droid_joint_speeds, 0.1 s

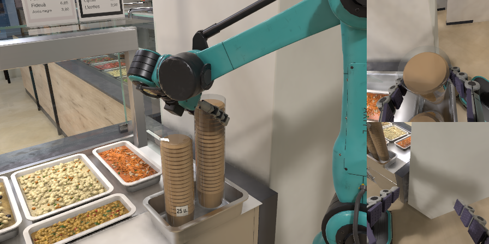R joints 7 -3 101 49 74 97, 522 -54 1287, 36 68 -64, 91 -41 8, 116. L joints 68 6 116 50 97 84, 363 472 1199, 66 -40 -64, -52 -85 0, 80. Torso joints 210. Camera -462 355 1523, 90 21 -38, 20 -98 -5

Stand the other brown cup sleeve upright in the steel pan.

[0.00, 0.00, 0.00, 0.00, 0.00, 0.00, 0.00, 0.01, 0.10, 0.20, 0.00, 0.00, 0.00, 0.34, 0.000]
